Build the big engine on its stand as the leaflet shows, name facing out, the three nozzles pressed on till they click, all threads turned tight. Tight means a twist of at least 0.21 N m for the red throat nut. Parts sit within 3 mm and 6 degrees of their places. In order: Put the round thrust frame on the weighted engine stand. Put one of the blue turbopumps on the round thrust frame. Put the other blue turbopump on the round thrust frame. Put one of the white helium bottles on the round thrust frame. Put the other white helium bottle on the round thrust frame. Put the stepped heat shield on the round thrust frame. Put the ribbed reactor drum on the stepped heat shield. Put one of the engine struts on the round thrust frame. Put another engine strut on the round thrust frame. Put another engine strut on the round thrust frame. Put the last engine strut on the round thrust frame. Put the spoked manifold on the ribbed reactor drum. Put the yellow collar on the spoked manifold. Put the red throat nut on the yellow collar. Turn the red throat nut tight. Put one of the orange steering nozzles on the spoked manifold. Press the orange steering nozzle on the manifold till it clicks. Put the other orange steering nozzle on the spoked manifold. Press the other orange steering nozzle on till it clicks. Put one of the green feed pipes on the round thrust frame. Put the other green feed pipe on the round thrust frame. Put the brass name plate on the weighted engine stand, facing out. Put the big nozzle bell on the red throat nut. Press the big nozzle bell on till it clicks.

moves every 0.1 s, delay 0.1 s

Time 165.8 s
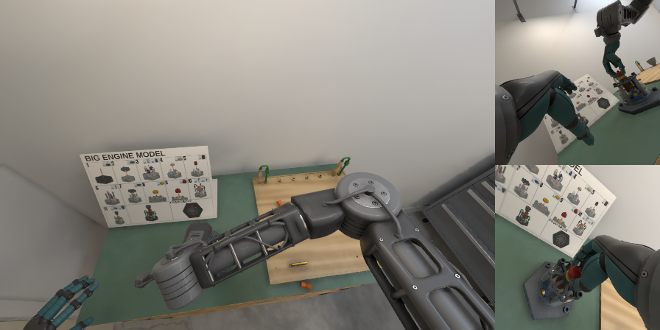C552 R467642287499600500496500600027t515526624i524568625m506567625r490542556e555580288 L403643252533565569472576442096t515512623i521394624m504394625r487393622e387579134

R501500500500440501500i500499500
R500500500499441501500t500498500i500500501m500502500r500499504e543483499
R500501500499449500500t500499500r500499505e528478498
R500499501500457500500r500499506
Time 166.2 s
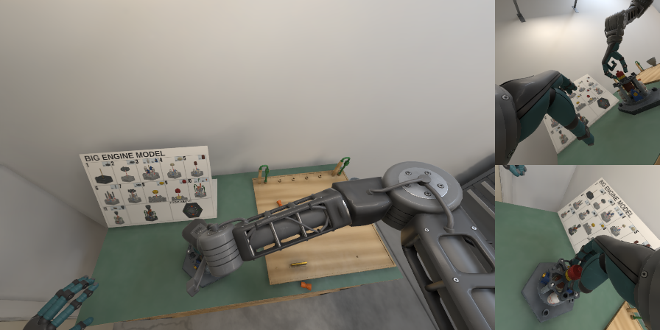C552 R467642287500600500418500558034t514522624i524570625m506572625r490541559e574573289 L403643252533564569472576442096t515512623i521394624m504394625r487393622e387579134

R500500500500462501500i499501500m501500500r500499505e505479498
R500500500499464501500r500499504
R500499501499466500500
R499498501500468500500e502517501
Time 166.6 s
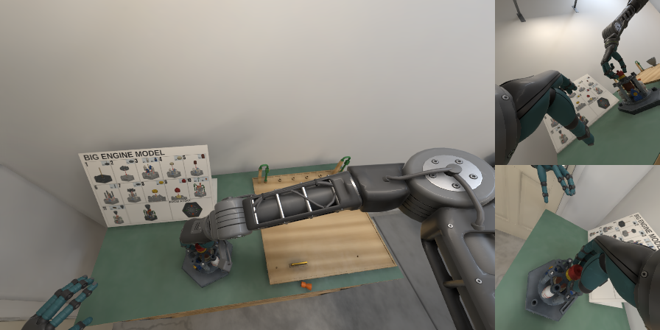C552 R467642287500600500401500515034t514522624i524572626m506572625r490540564e577564289 L403642252533565569472576442096t515512623i521394624m504394625r487393622e387579134

R499501500500467500500r500500501e501538501
R499501499500463500500e497550499
R499500499500459500500e486553497
R499500499500454500500
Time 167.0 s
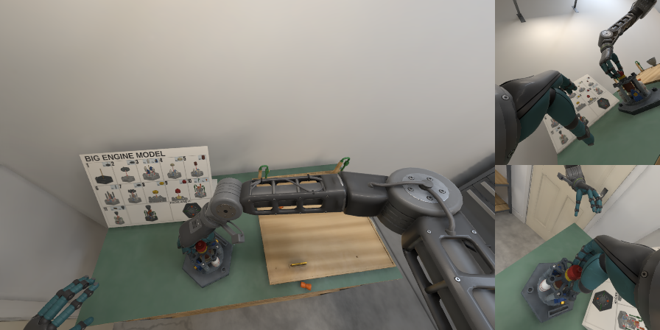C552 R467642288500600500407500462035t514522624i523572626m507572625r490540566e577577289 L403643252533564569472576442096t515512623i521394624m504394625r487393622e387579134

R500501500500448500500
R499499501501443501500
R499500500501441500500
R499500500501440500500e440493493
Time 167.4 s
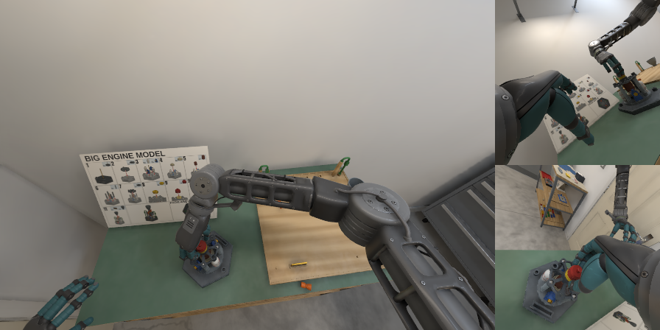C552 R467642288498600500455499411035t514522624i523572626m507572625r490540566e563589287 L403643252533564569472576442096t515512623i521394624m504394625r487393622e387579134

R500501500501440499500
R500500500501440499500e444485487
R500500500502440499500
R500500500502448499500
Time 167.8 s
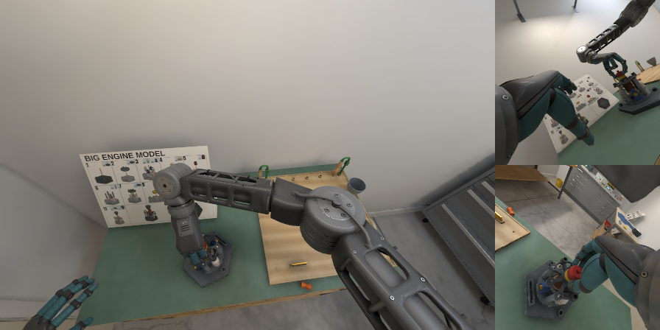C552 R467642287498600499525500403035t514522624i523572626m507572625r490540566e540586284 L403643252533564569472576442096t515512623i521394624m504394625r487393622e387579134

R500500501501469499500
hold
hold
hold
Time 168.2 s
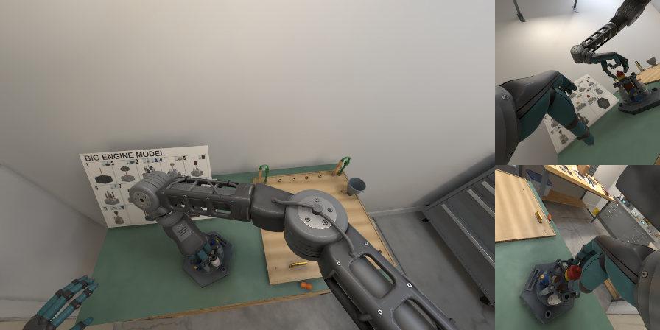C552 R467642287499600499567500426035t514522624i523572626m507572625r490540566e531583280 L403643252533564569472576442096t515512623i521394624m504394625r487393622e387579134

R500500500t501504500i500496500m500496500
Rt501506500i500494500m500495500
Ri500494500m500495500
Rt500505500i500494500m500495500
Rt500499500i500499500m500495500
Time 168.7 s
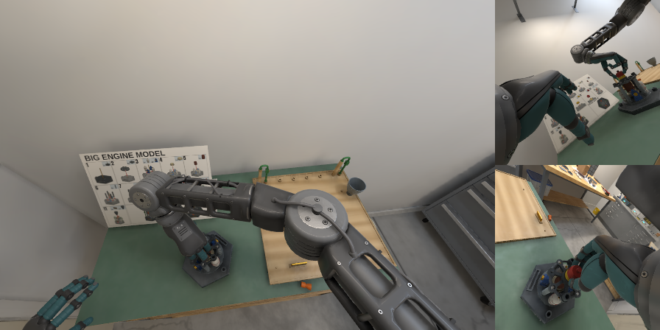C552 R467642287499600500567500426026t515526625i524567626m507567625r490540566e531583280 L403643252533564569472576442096t515512623i521394624m504394625r487393622e387579134

Rt500503499i500497499m500499499
Rt501509498i499494498m499497498r500501499
Rt501514497i499492498m499495498r500500497
R500500500500501500500t501513497
R500500500500518500500t501513497i499492498m500494498r500500497e511501504
R501500501500541501500r500500497
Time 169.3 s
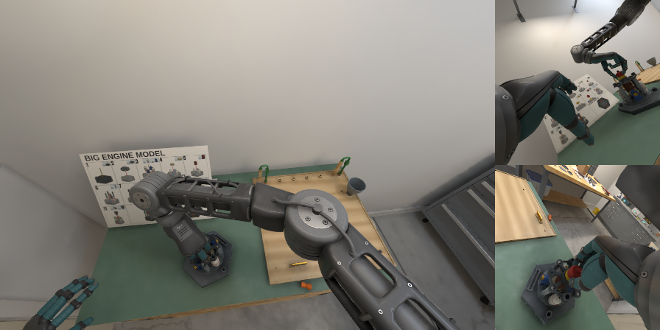C552 R467642287499600500567500426023t515528624i524566626m506566625r490540564e531583280 L403643252533564569472576442096t515512623i521394624m504394625r487393622e387579134

R501500501500556501500t501514496i499492498r500500497
R501500501499560500500t502515496i499491498m500494498r500500497e552512514
R500500501499561500500r500501497
R500500501499561500500t504515496r500501497e561506509
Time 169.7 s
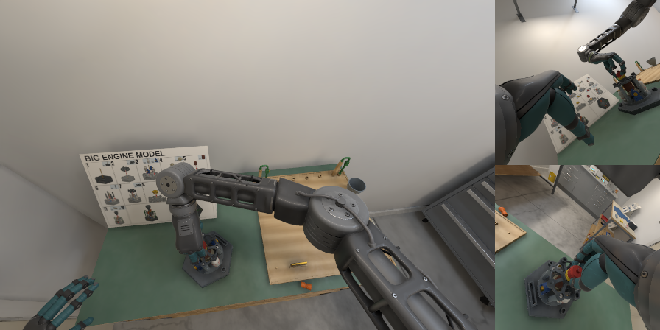C552 R467643287499600501507501400022t514528624i524565626m506565625r490540560e545587285 L403643252533564569472576442096t515512623i521394624m504394625r487393622e387579134

R501500500500561500500m500493497
R501500500500561500500e558496503
R501500500500555501500t503514496i498491497r500501499e547486502
R501500500500548501500
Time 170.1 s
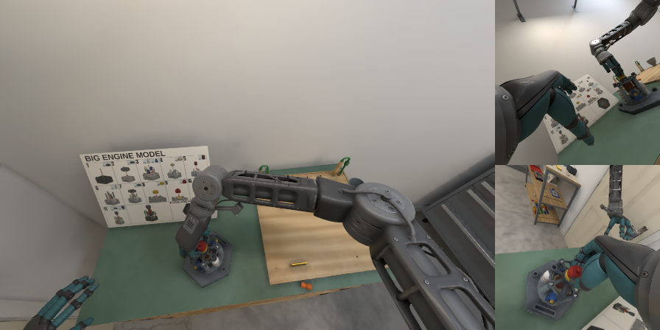C552 R467643288500600501430501428022t514528624i525565626m506565625r490541557e568588288 L403643252533564569472576442096t515512623i521394624m504394625r487393622e387579134

R501500500500543501500e525475501
R501500500500541501500
R501500499500539500500e512490499
R501500499500538500500
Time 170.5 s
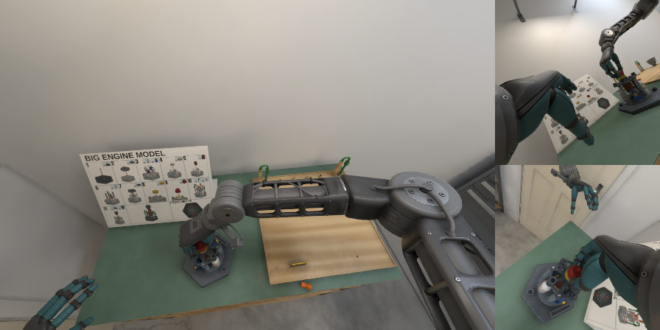C552 R467642288499600500402499483022t515528624i524566626m506565625r490542556e579578288 L403643252533564569472576442096t515512623i521394624m504394625r487393622e387579134

R500501499500539500500
R500500499500541500500
R500500499500544500500
R500500499501550500500
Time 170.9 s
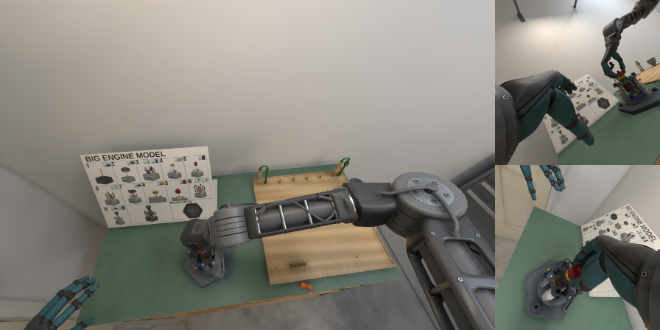C552 R467643287499600499406500535022t514528624i524566626m506566625r490542556e580580288 L403644252533564569472576442096t515512623i521394624m504394625r487393622e387580134

R500500499501556500500t504514496r500501499
R499500499501560500500e453516500
R499500500500561499500
R499500499500561499500e443518492
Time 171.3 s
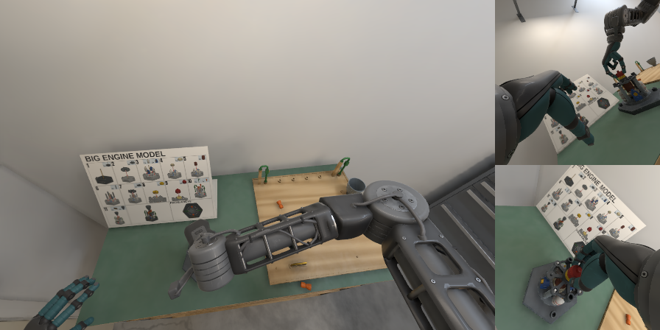C552 R467643287498600499455500589022t515528624i524566626m506565625r490543555e568587288 L403644252533564569472576442096t515512623i521394624m504394625r487393622e387580134

R499500499500559499500e446503492
R499499499501540499500e462492495
R499499499501518499500
hold
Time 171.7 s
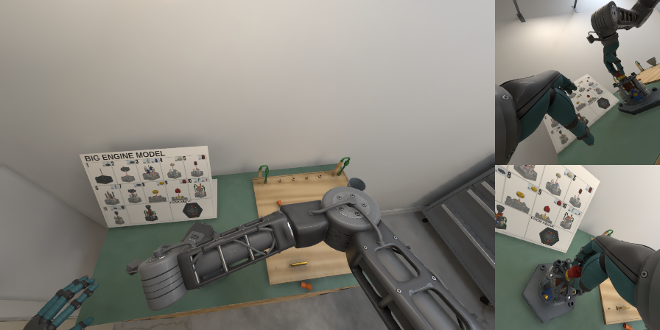C552 R467643287498600500527501596022t515528624i524565625m506565625r490543555e549589285 L403643252533565569472576442096t515512623i521394624m504394625r487393622e387579134

hold
hold
R499499500500497499500t502508498i499495499m500497499e500495501
R500500501500490499500t500501500i500499500m500499500e506488504
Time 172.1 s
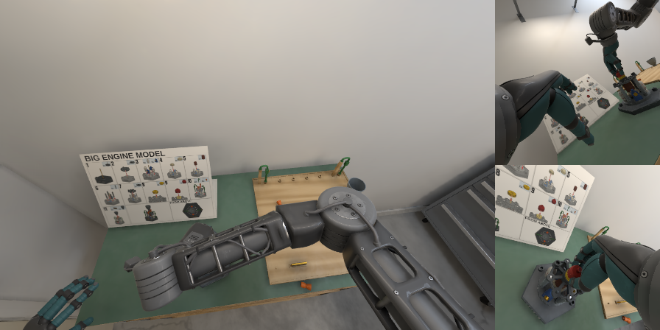C552 R467643287499600500530501595022t515528624i524565625m506565625r490543555e548589285 L403643252533564569472576442096t515512623i521394624m504394625r487393622e387579134

R500500501500472500500t500498500i500502500m500502500
R500500501500453500500t500496500i500504500m500504500e540480510
R501500501500443500500t500495500i500506500m500506500r500499502
R501500501500440500500r500499505e552481505
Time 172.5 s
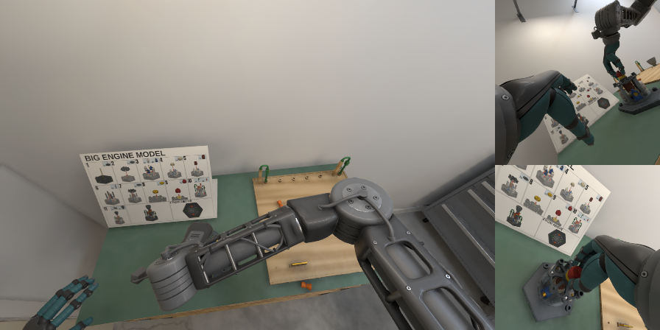C552 R467642287499600500496500600028t515525624i524568626m506568625r490543555e556583288 L403643252533565569472576442096t515512623i521394624m504394625r487393622e387579134

R501500500500440500500t500498500r500499506
R501500500500441500500r500499505e543484499
R501500500500448500500r500499505
R500500501499455501500r500499504
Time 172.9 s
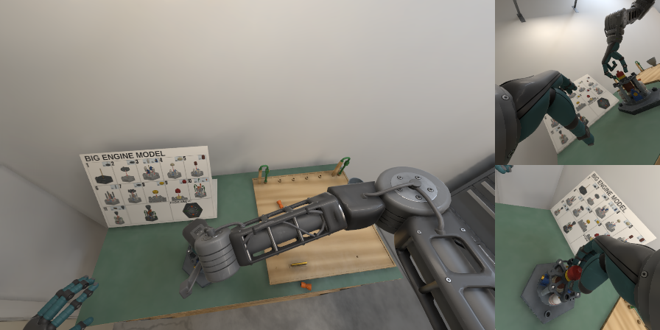C552 R467643287500600500424500565035t515521624i524572626m506572625r490541561e574576289 L403643252533564569472576442096t515512623i521394624m504394625r487393622e387579134

R500500501499459500500r500499503e509485500
R500500501500462500500
R500500501500465501500
R499501500500466501500
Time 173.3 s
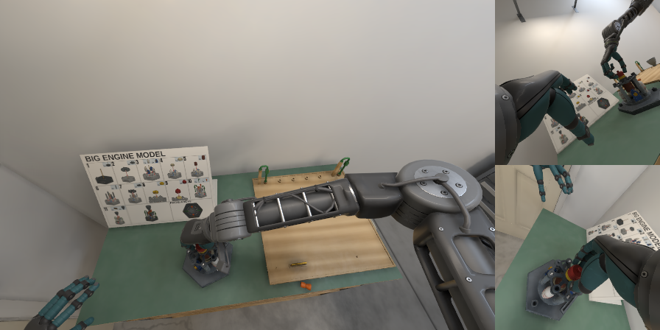C552 R467643288500600500401500512036t515521624i524572626m506572625r490540566e579571289 L403644252533564569472576442096t515512623i521394624m504394625r487393622e387579135

R499499500500464500500e496534499
R499499500500459500500e487546498
R500501499499456500500
R499500500500450500500
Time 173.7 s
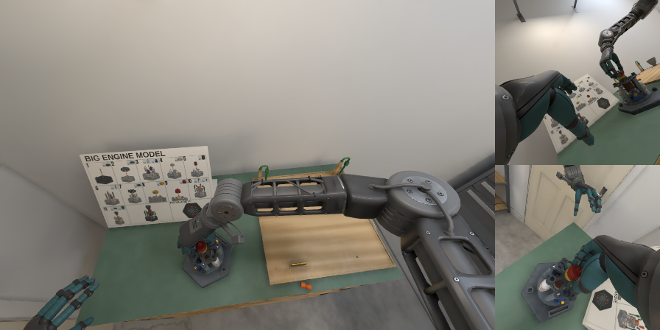C552 R467643288500600500407500463036t515521624i524572626m506572625r490540566e577582288 L403643252533564569472576442096t515512623i521394624m504394625r487393622e387580134

R499500500501445500500
R499500500501441500500
R499500499500440500500e441496494
R499500500500440500500
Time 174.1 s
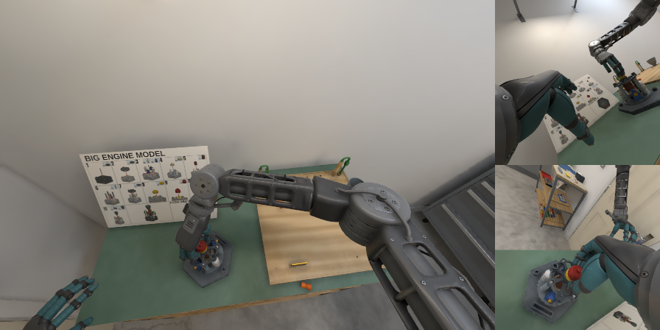C552 R467643287499600500455500411036t515521624i524572626m506572625r490540566e560588287 L403643252533565569472576442096t515512623i521394624m504394625r487393622e387579134

R499500500501440500500
R500500500502440499500e449487485
R500500500502441499500
R500500501502458499500
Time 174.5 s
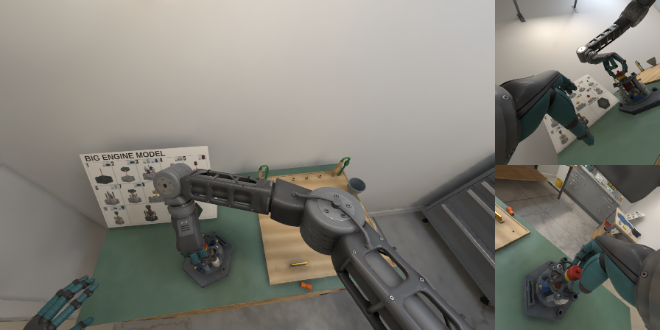C552 R467643287498600499535500406036t515521624i524572626m506572625r490540566e538585283 L403643252533564569472576442096t515512623i521394624m504394625r487393622e387579134

hold
R501501501502496499500
R501500501
hold
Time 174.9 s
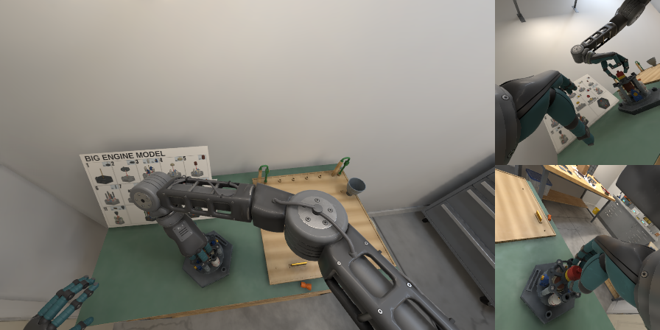C552 R467643287499600499567500426036t515521624i524572626m506572625r490540566e531583280 L403643252533564569472576442096t515512623i521394624m504394625r487393622e387579134

R500500501500500500500t500505500i499494500m500495500
hold
Rt500505500i500493500m500495500
Rt500504500i500493500m500495500
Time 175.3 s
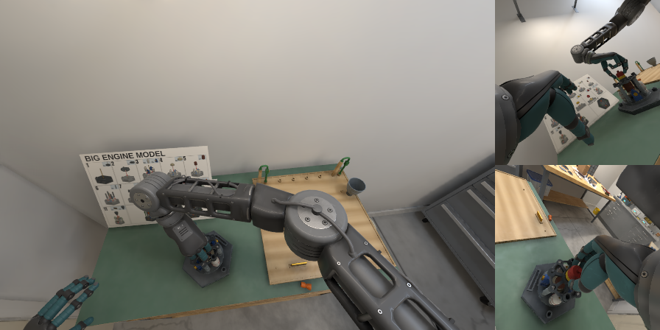C552 R467643287499600500567500426028t515525624i524568626m506568625r490540566e531583280 L403643252533564569472576442096t515512623i521394624m504394625r487393622e387579134

Rt500499500i500499499m500495500
Rt500503499i499496498m500499499
Rt501509498i499494498m500498498r500500498
Rt501514496i499491498m500495497r500500497
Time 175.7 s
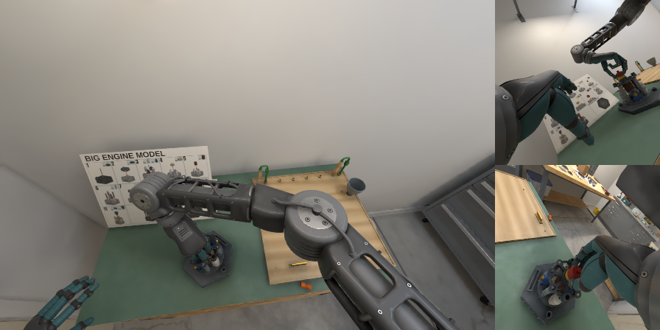C552 R467643287499600500567500426025t515525624i524566626m506566626r490540566e531583280 L403643252533565569472576442096t515512623i521394624m504394625r487393622e387579134

R500500500500508500500t501512497i499492498m500495498r500500497e505498502
R500500500500530500500r500500497
R500500501500549501500r500500497
R501500501500559501500r500500497e547512516
